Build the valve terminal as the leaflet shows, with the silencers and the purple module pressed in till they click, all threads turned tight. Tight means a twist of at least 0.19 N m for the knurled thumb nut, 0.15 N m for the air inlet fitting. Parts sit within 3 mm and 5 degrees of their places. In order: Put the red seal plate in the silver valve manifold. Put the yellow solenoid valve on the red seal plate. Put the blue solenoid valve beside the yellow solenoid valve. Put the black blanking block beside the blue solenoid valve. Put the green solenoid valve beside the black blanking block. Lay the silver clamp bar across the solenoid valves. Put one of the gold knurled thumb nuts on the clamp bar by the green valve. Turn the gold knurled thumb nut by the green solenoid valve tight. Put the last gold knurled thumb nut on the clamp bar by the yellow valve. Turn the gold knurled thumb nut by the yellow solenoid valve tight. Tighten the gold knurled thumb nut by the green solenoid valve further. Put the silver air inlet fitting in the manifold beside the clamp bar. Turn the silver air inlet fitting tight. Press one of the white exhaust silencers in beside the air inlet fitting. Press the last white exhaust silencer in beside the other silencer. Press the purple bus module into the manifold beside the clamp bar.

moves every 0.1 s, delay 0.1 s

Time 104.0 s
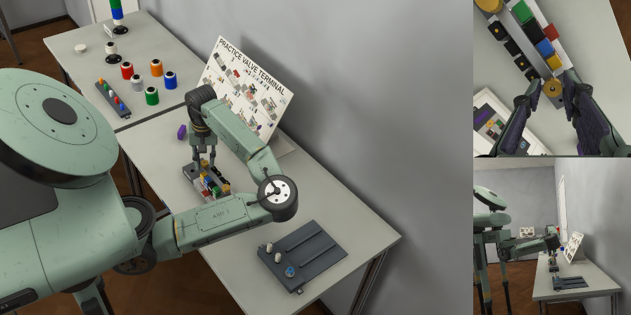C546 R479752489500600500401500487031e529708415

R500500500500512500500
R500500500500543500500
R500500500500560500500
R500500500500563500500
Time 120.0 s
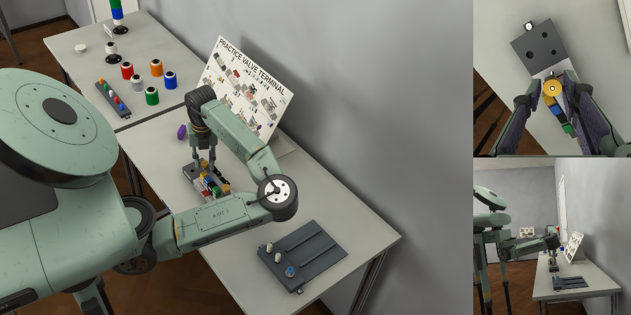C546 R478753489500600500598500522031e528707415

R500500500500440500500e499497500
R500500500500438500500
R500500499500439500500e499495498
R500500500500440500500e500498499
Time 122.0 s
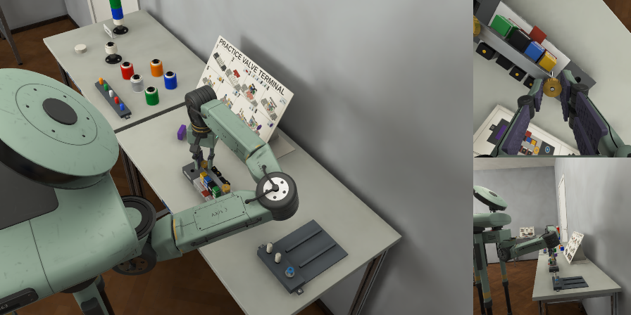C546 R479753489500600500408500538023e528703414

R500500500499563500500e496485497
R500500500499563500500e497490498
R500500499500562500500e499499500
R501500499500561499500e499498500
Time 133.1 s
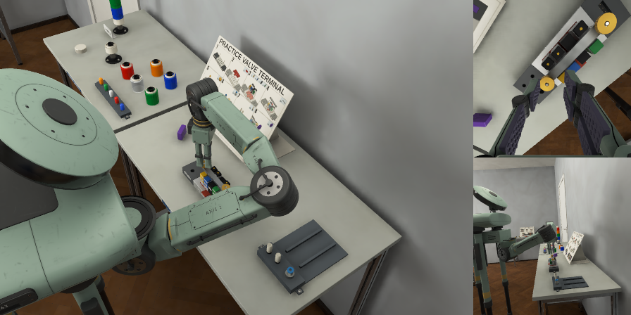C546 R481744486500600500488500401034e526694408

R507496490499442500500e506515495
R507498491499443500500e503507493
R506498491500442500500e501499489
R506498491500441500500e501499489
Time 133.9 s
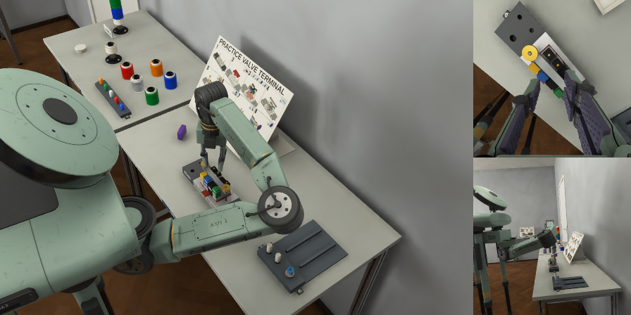C546 R486741478500600500600500498034e529700400

R506500492500443500500e499496488
R506500491500441500500e500499489
R506500491500442500500e500499489
R506500491500442500500e501503490
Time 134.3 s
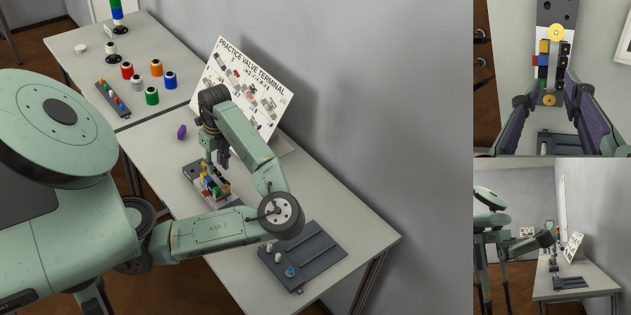C546 R489741474500600500569500572034e529700396

R506500491500442500500e500501489
R507501491500443500500e498496487
R507502490500443499500e500501487
R508503489500442500500e501505486
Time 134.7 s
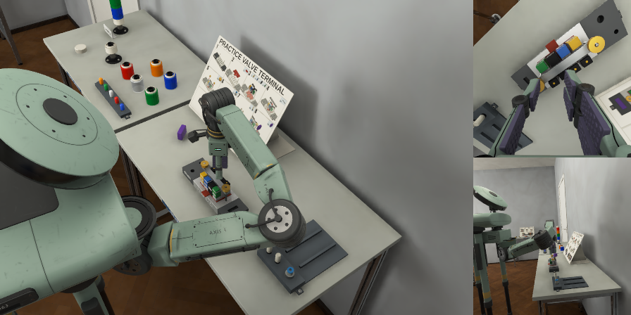C546 R491741471499600500493500600034e529700391

R508506489500446500500e499501484
R508508490500452500500e500504485
R506513492500467500500e502511490
R504516495500480500500e501507492
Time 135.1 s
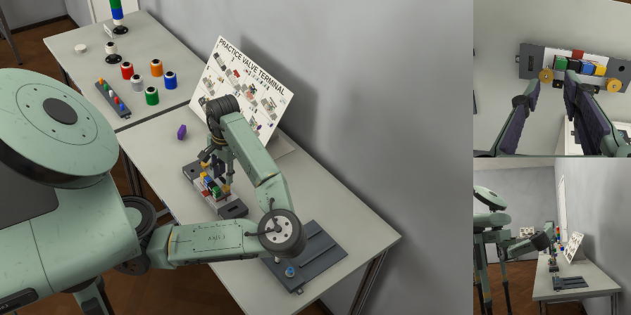C546 R495743466500600500426500567034e529701384

R502512497500490500500e499501495
hold
hold
hold
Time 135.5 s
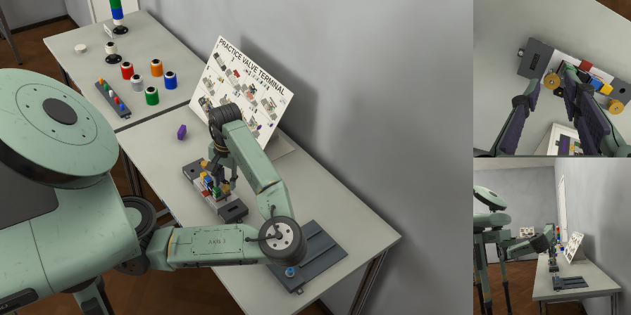C546 R496748465500600500414500551034e529703382

R500506500
R500511499
R500512499
R501507500500500500466
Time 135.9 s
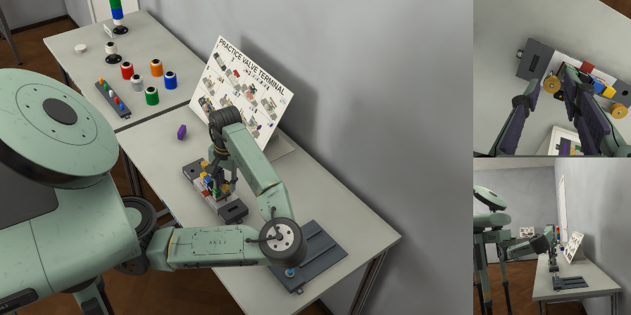C546 R496751464500600500414500551034e529705382

R500504500
hold
hold
hold
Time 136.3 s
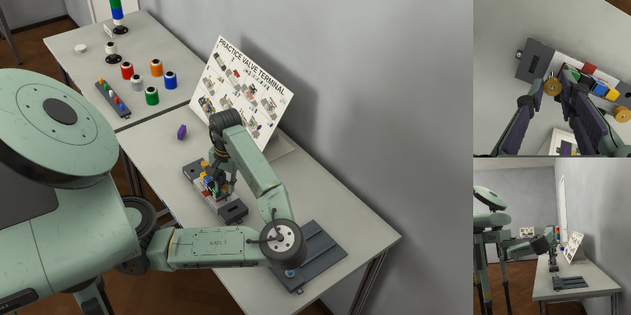C546 R496752464500600500414500551024e529706382

hold
R500500500500505500500
R500500500500525500500
R500500500500545500500
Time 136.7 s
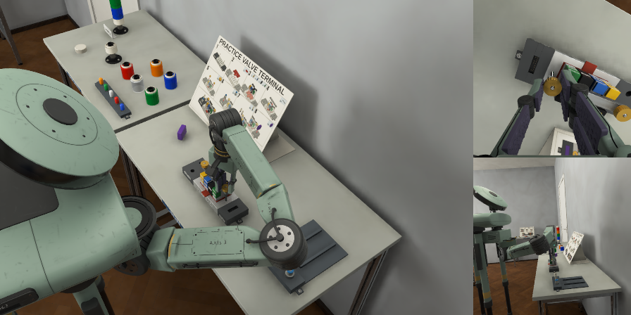C546 R496752464500600500418500557023e529705381

R500500500500543500500
R500500500500532500500
R500500500500523500500
R500500500500521500500
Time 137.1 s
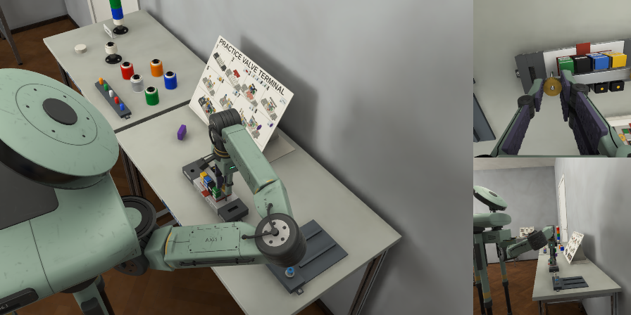C546 R496752464500600500458500591023e527699380

R500500500500521500500
R500500500500521500500
R500500500500521500500e499498501
R500500500499521500500e503506503
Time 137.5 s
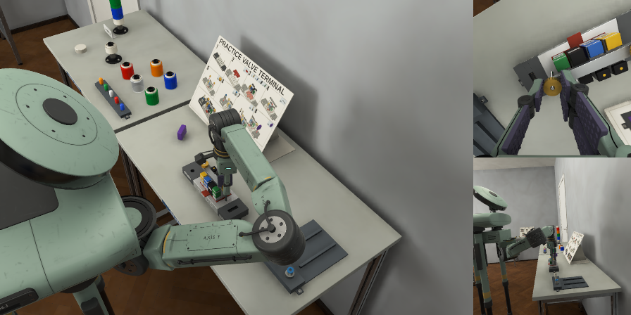C546 R496752464500600500487500599023e526695379

R500500500499521500500
R500500500500521500500
R500500500500495500500
hold
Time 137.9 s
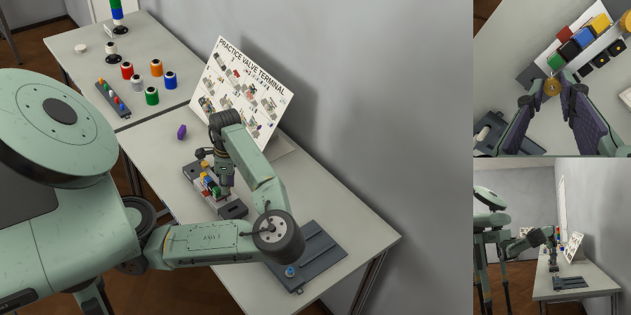C546 R496752464500600500514500599023e526695379

hold
hold
hold
R500500500500523500500e498496499
R500500500500547500500e498495498
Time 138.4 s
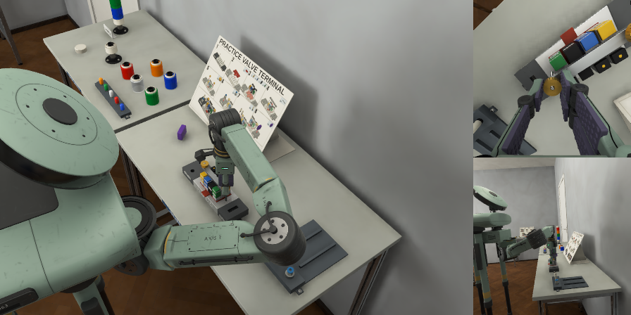C546 R496752464500600500501500600023e526697379

R500500500500560500500e500500500
R500500500500561500500e499497500
R500500500500561500500e500500500
R500500500500559500500e498495499
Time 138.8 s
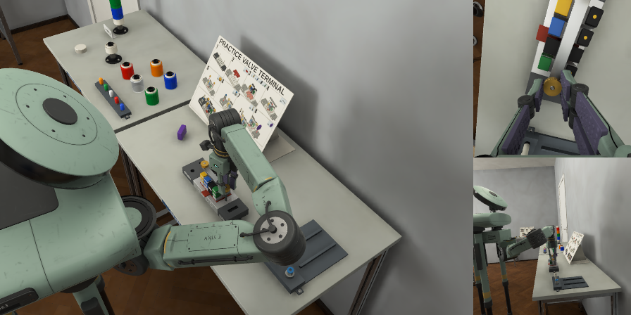C546 R496752464500600500568500573023e526696379

R500500499500547500500e498496499
R500500499500532500500e501504502
R500500499500517500500
Re502506502
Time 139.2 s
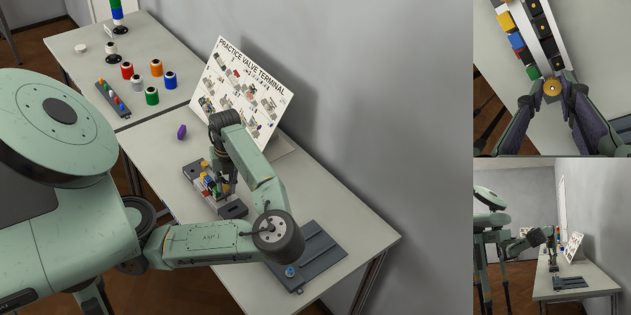C546 R496753465500600501599500515023e526696379

hold
R500500499499501500500
hold
R500500499499501500511
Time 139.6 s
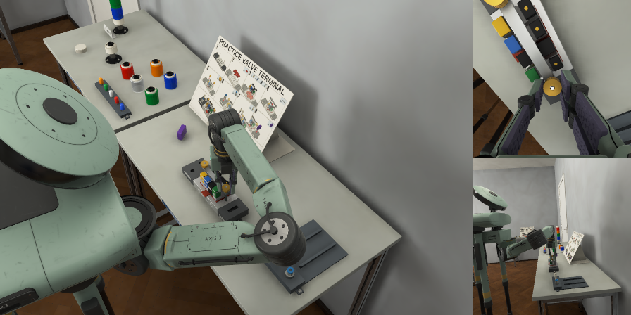C546 R496753465500600501599500510023e527697379

hold
R500500499500500500500
hold
hold
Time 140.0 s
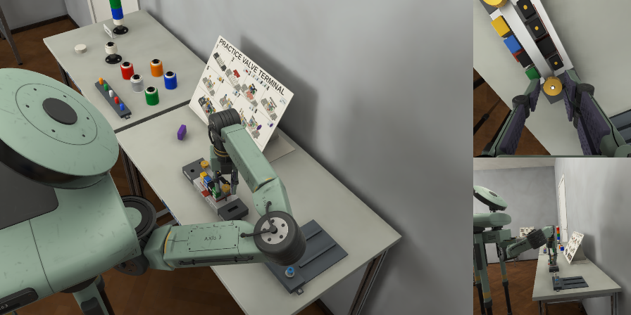C546 R496753464500600500600500509034e527697379

hold
R503488496500499500500
R508477489500496500500
R520477473500489500500
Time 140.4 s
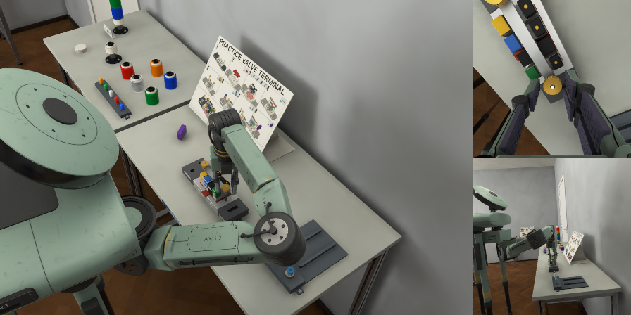C546 R496751464500600500599500510034e526697379

R530487459500481500500
R537495450499474500500e487518444
R537499448499469500500e477506442
R537500449499466500500e471499444
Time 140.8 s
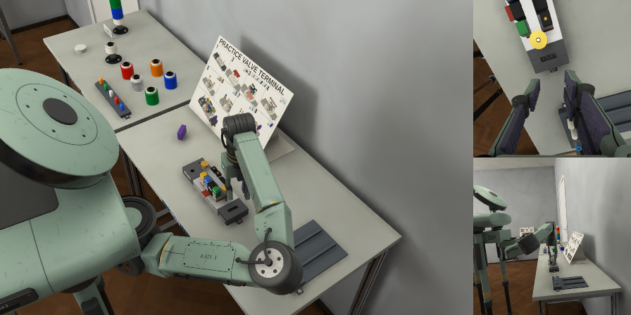C546 R507744449500600501594500534034e523701361

R536501450499466500500e469499449
R537501450499466499500e468500455
R538501448500465499500e467502459
R537504449500467500500e470505465
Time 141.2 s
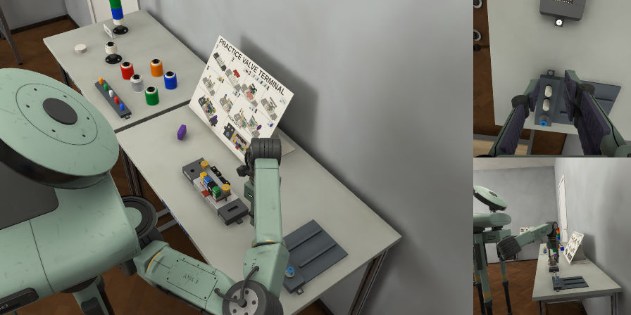C546 R522745428500600500568500574034e510702340

R535509452499472500500e472501472
R532518456499478499500e476505477
R525524466499485499500
R515526480499491499500
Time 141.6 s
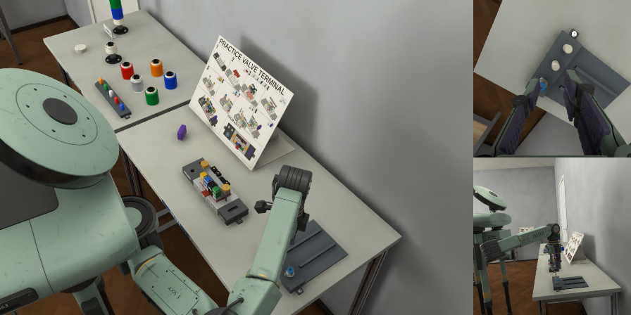C546 R536748407500600501533500594034e498704327

R507523491
R501514498
hold
R500501501500500500500
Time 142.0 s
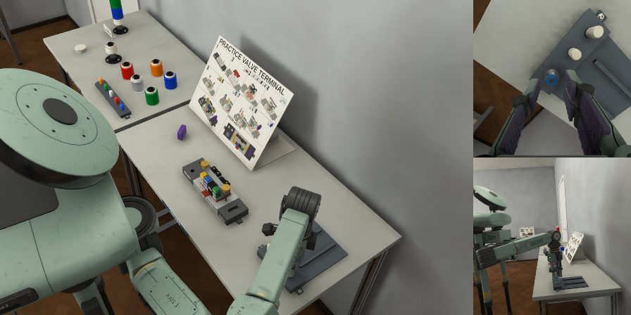C546 R540757402500600500525500597034e496710324

hold
R500501500
R500506500
R500511500500500500489
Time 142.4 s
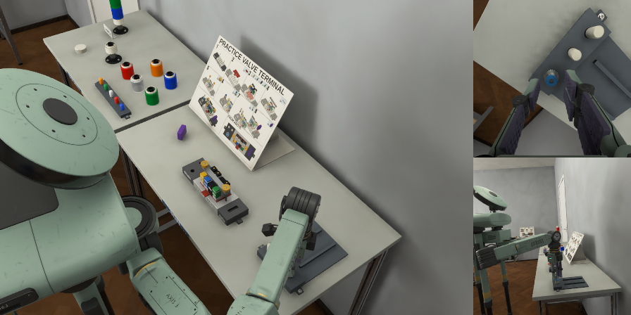C546 R540758402500600500525500597034e496710324

R500513500
R499510500
R499505500
hold
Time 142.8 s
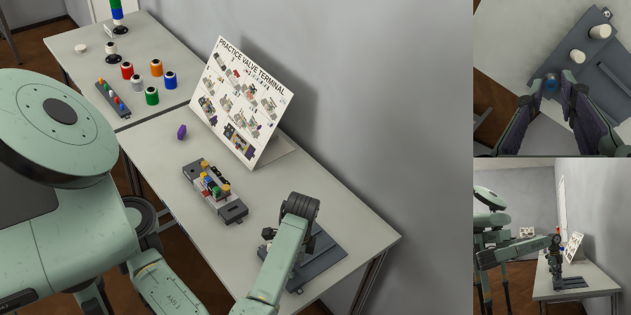C546 R540762402500600500525500597023e496712324

hold
R500500500500500500477
hold
hold
hold
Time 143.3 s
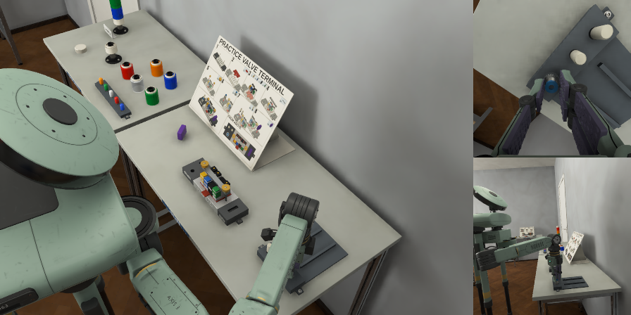C546 R540763402500600500525500597018e496713323

hold
hold
hold
hold
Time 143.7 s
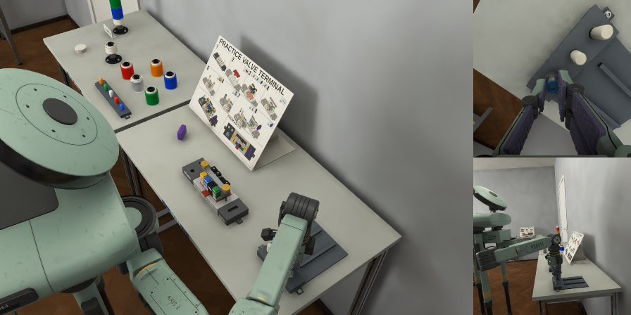C546 R540763402500600500525500597016e496713323

R500485500
R498470503500499500500
R491456512500495500500
R483451522500490500500
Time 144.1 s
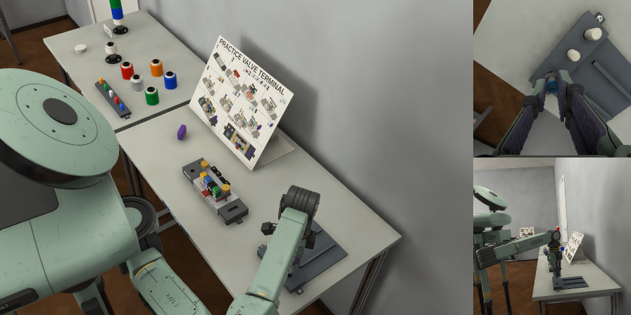C546 R539754403500600500524500597016e496710324

R475455532500483500500
R468465541500477501500
R464475546500471501500
R462482548500466501500e527488535
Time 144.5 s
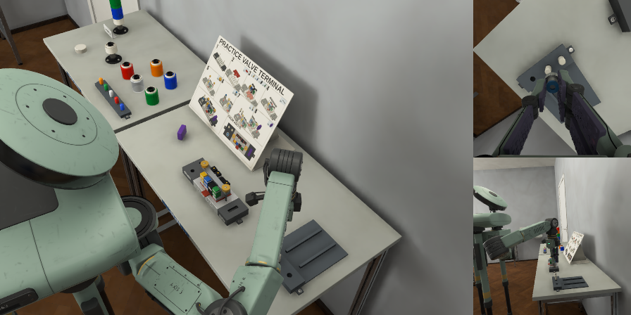C546 R528737417500600500497500600016e502700332

R463488547500463501500
R463491547500461501500
R463495547501459501500
R463497548501457500500e528500553
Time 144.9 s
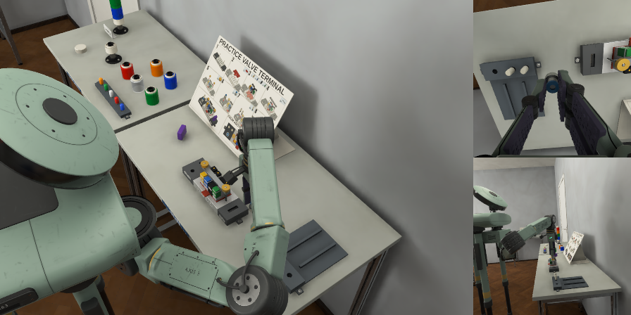C546 R513732437500600500446500584016e514697348

R464499546501458500500e523499555
R463499546500458500500
R463500547500457501500
R463500547501458501500
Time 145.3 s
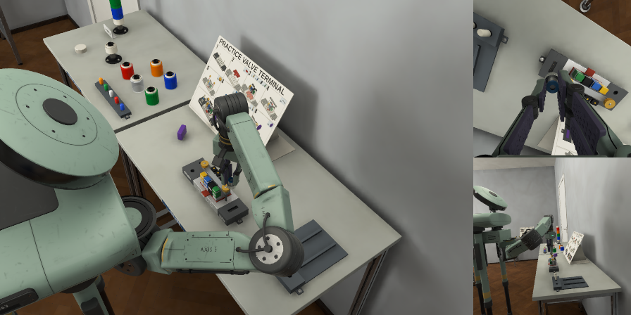C546 R498731456500600499407500537016e524696371

R464501547501461500500
R462502548501462500500e501501566
R462505549501464500500e495501565
R462509549501467500500e491504564
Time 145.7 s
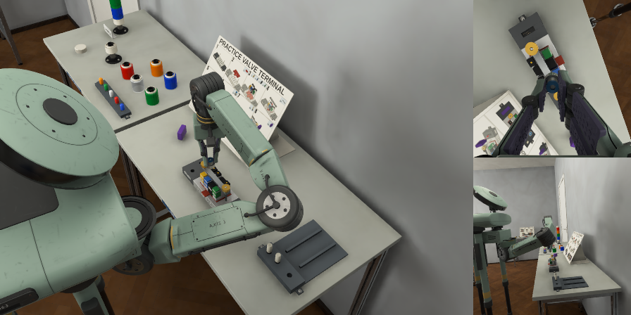C546 R483732476500600499402500482016e528697400

R464520546501473500500e490510558
R469531540501479500500e490514548
R480542526501487501500
R491547513
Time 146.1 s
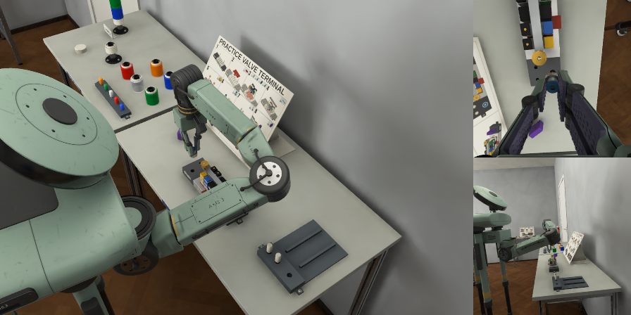C546 R469741494500600499415500447016e524700424

R498542503
R501531500
R501516499
R501506500500500500500
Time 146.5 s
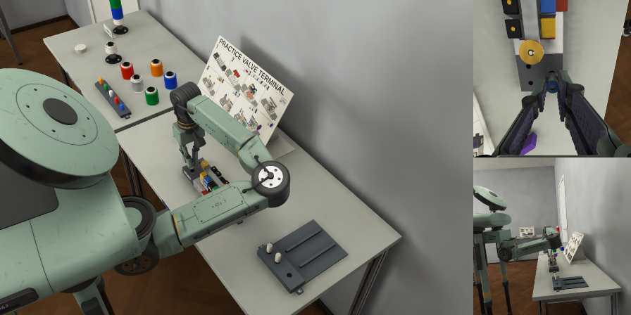C546 R467757496500600500416500446016e525709428

R501500500
hold
hold
R501501500
R501502500
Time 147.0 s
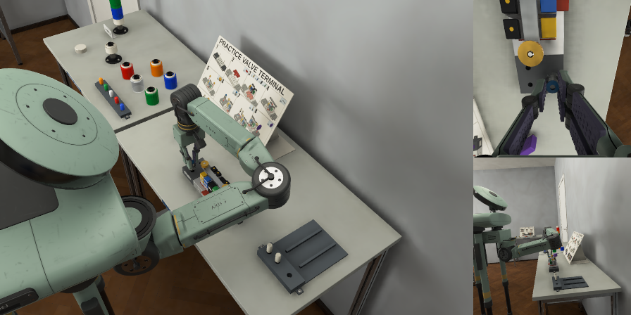C546 R467757496500600500416500445016e525710427

R501504500
R500504500
R500504500
R500504500
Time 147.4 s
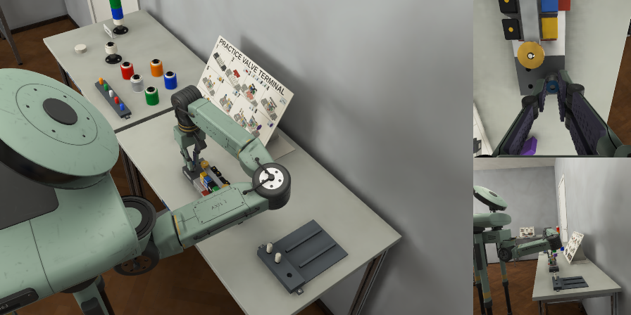C546 R468759496500600500416500445016e525710427

R500504500
R500504500
hold
hold
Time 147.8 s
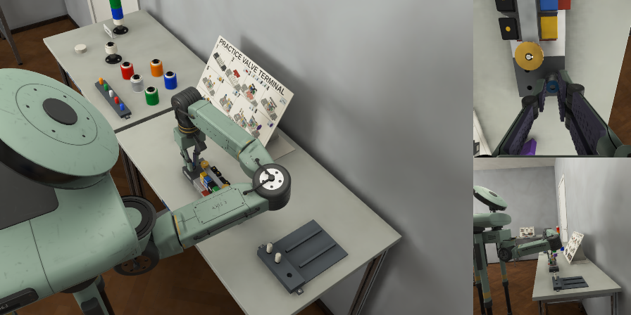C546 R468760496500600500416500445016e525711427

R500501500500523500500
R500501500500547500500
R500501500500557499500
R500501500500557499500
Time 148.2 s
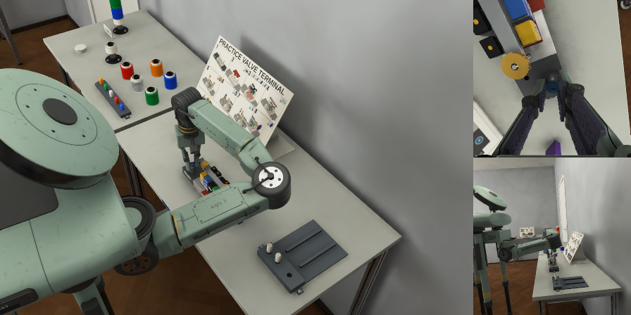C546 R468760496500600500401500485016e525709427

R500501500500558500500
R500501500500559500500
R500501500500558500500
R500501500500558500500
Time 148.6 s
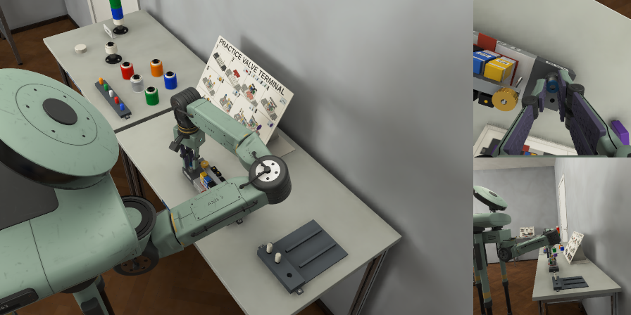C546 R468760496500600500422500563016e524702425

R500501500500558500500e498492498
R500501500500558500500e499496499
R500501500500558500500e501502500
R500501500500558500500e501502500
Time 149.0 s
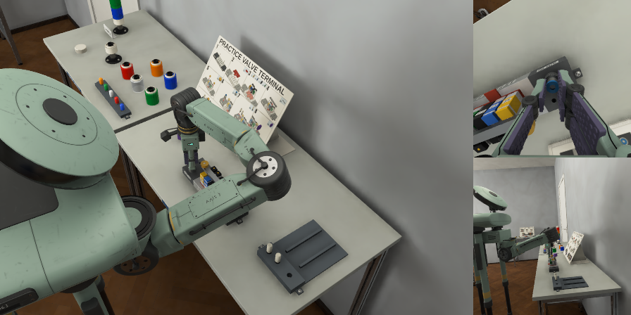C546 R467760496500600500494500600016e523697424

R500501500500559500500e500500500
R500501500500559500500e501503501
R500501501500558500500
R500501501500558500500e500500500
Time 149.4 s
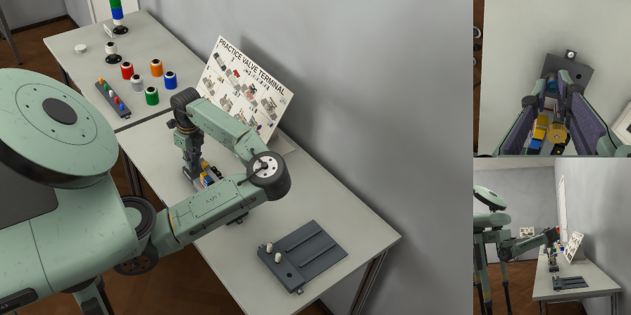C546 R467760496500600500570500571016e523698424

R501501500500558500500e500502500
R501501500500559500500e500500500
R501501500500558500500e501502500
R501501500500558500500
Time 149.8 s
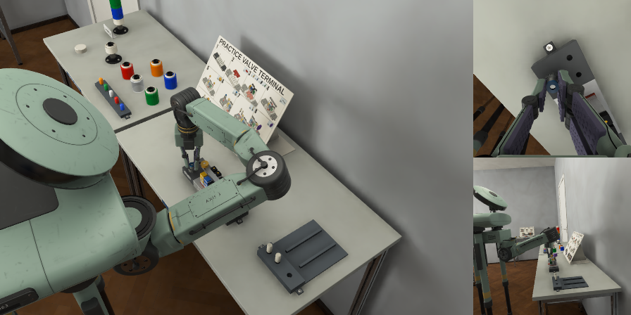C546 R467760496500600500600500496016e523697424

R501501500500557500500e501504501
R501501500500557500500e501504501
R501501500500558500500e499499500
R501501500500558500500e500500500
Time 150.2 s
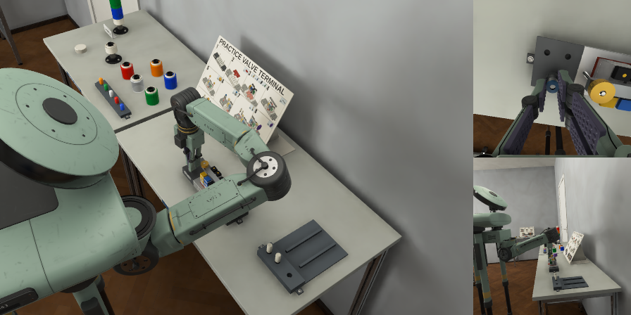C546 R467760496500600500565500424016e523698425

R501501500500559500500
R501501500500558500500e501503500
R501501500500558500500e501503500
R501501500500555500500
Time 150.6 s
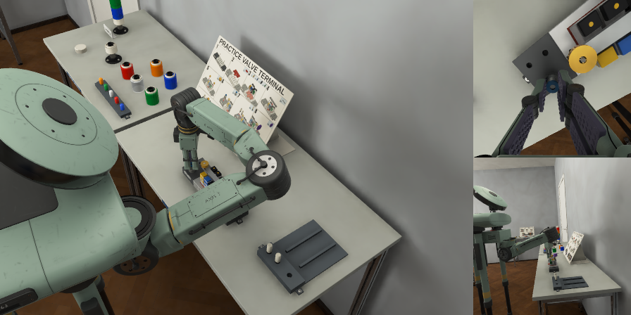C546 R468760496500600500486500401016e523697424

R501501500500535500500
R500501500500514500500
hold
hold
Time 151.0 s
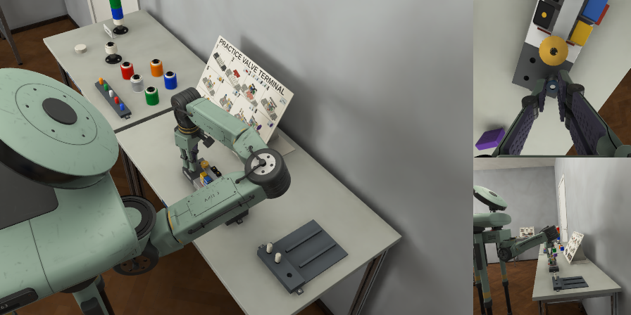C546 R468760496500600500447500415016e522695424

R500500500500500500500
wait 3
R500500500500475500510
R500501500500451500509
R500501500500440500500
